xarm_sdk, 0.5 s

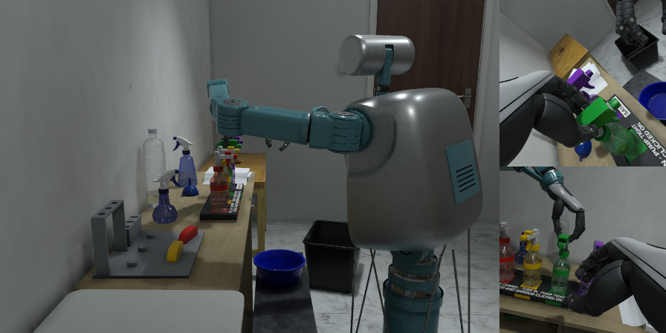R 578 -28 950, -4 64 -77, 81 47 35, 32, tips 15 24 124, 21 70 125, 4 71 125. L 669 141 977, 3 -1 -100, -65 76 -3, 19, tips 15 -29 124, 23 -63 125, 6 -63 125. Base. Camera -521 1212 1225, 69 -69 -21, -71 -71 -2
right.set_servo_cartesian([578.3, -27.6, 950.3, 155.4, -32.5, 134.0])
right.set_gripper_position(281)
right.move_thumb(15.1, 23.5, 124.2)
right.move_index(21.4, 69.8, 125.4)
right.move_middle(4.0, 70.7, 125.5)
left.set_servo_cartesian([669.3, 141.1, 977.4, -178.6, 0.7, -139.4])
left.set_gripper_position(168)
left.move_thumb(15.1, -29.1, 124.0)
left.move_index(23.3, -63.1, 125.3)
left.move_middle(6.3, -63.1, 125.3)
base.move(0.0, 0.0, 0.0)

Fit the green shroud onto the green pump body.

right.set_servo_cartesian([578.4, -27.5, 950.2, 155.5, -32.5, 133.9])
right.move_thumb(15.0, 23.4, 124.2)
right.move_index(21.4, 70.0, 125.4)
right.move_middle(4.0, 70.7, 125.4)
left.set_servo_cartesian([669.0, 140.8, 964.7, -178.6, 0.7, -139.4])
left.set_gripper_position(37)
left.move_thumb(19.1, -57.1, 113.0)
left.move_index(21.3, -48.1, 120.3)
left.move_middle(5.3, -49.1, 119.3)
